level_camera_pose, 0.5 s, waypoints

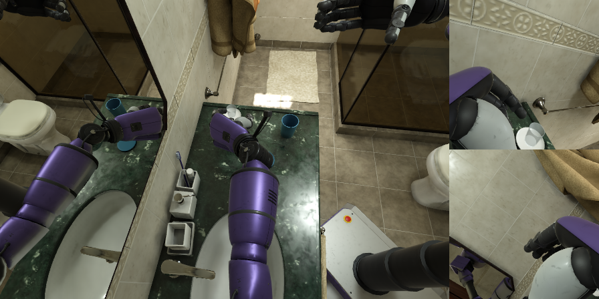R 320 412 616, -74 0 -67, -67 3 74, 168, tips 26 -18 216, 37 182 218, 7 183 219, -22 184 213, -49 181 180. L -13 835 654, 25 58 78, 95 1 -32, 54, tips 26 -27 217, 27 -138 219, 11 -77 128, -17 -70 114, -37 -68 103. Camera 950, -6 87 50, 100 7 0
R580603404426500433433503574168t500500500i500500500m500500500r500500500l500500500 L497709413525558578595501468054t500500500i500500500m500500500r500500500l500500500

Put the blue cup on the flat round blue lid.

L538703389528555579594500466063t500506500i500496500m500500501r500500501l500499501
